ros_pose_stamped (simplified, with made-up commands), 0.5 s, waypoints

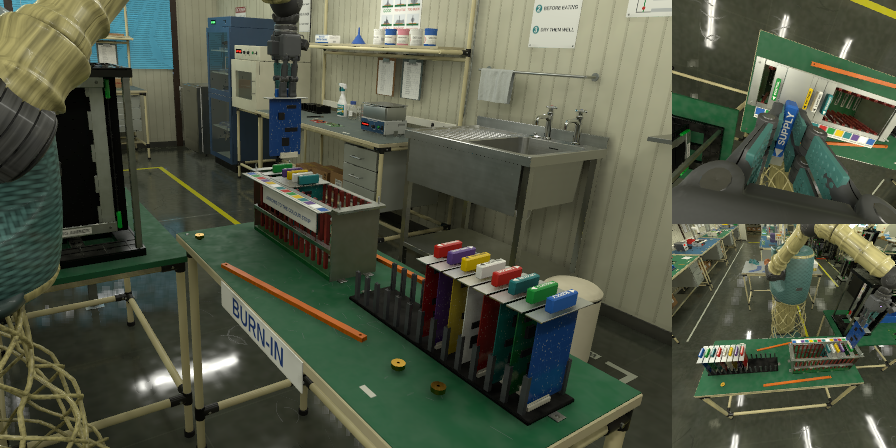R 841 118 421, -1 -1 -100, -17 -98 1, 12. Base. Camera -84 -1080 538, 65 69 -32, 73 -68 4
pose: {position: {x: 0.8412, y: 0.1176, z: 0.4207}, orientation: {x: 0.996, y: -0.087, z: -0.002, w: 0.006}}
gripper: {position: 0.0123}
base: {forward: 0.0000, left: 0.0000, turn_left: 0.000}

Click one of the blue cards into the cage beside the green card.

pose: {position: {x: 0.8523, y: 0.1678, z: 0.4065}, orientation: {x: 0.996, y: -0.092, z: 0.002, w: 0.002}}
gripper: {position: 0.0000}
base: {forward: 0.0003, left: 0.0000, turn_left: -0.001}
